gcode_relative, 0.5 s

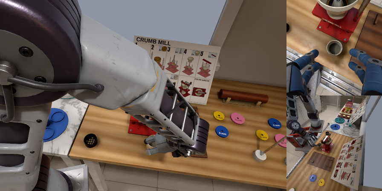R 393 -406 108, 40 7 -91, 14 -99 -1, 73, tips 18 -45 146, 18 45 147, -18 44 147, -18 -45 147. Base. Camera 126 -239 708, 63 -20 -75, -23 -97 7

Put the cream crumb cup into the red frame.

G91 G1 X0.5 Y-0.4 Z-25.4 A-0.5 B-1.5 C1.4 S72.8
